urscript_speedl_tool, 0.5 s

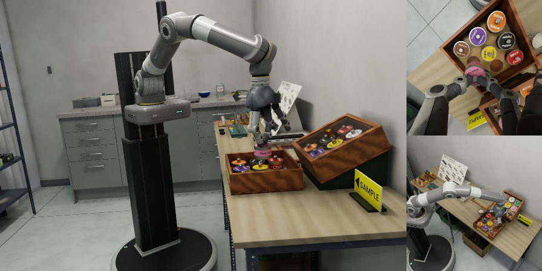R 175 269 1037, 0 100 1, 64 0 77, 7, tips 0 -15 175, 30 126 156, 0 15 177, -30 126 156. Base. Camera 439, -2 23 97, 100 8 0

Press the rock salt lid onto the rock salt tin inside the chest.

speedl(in_tool([-0.004, -0.001, 0.028, 0.00, 0.00, 0.00]), a=5)
rq_move(255)
set_thumb([0.000, 0.000, 0.000])
set_index([0.000, 0.000, 0.000])
set_middle([0.000, 0.000, 0.000])
set_ring([0.000, 0.000, 0.000])
set_base([0.000, 0.000, 0.000])
